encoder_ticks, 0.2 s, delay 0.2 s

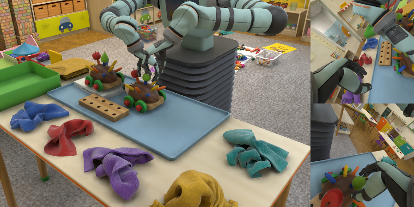R joints 86 13 -58 66 123 -100 -17, 475 101 133, 0 -20 -98, -42 89 -18, 45, tips 13 11 105, 20 68 106, 5 68 105. L joints 73 74 -52 102 106 -68 24, 567 225 217, 0 -1 -100, -77 64 -1, 23, tips 13 -21 105, 20 -57 106, 6 -57 106. Torso joints 192. Base. Camera 1284 852 609, -66 -58 -47, -65 76 -1
3031,2201,1388,2802,3448,913,1856,45,13,11,105,20,68,106,5,68,105,2884,2889,1452,3210,3259,1274,2318,23,13,-21,105,20,-57,106,6,-57,106,192,0,0,2048

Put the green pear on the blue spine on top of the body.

3067,2201,1403,2774,3478,894,1866,45,13,11,105,20,68,106,5,68,105,2884,2889,1452,3209,3260,1274,2318,24,13,-21,105,20,-57,106,6,-56,106,192,0,0,2048
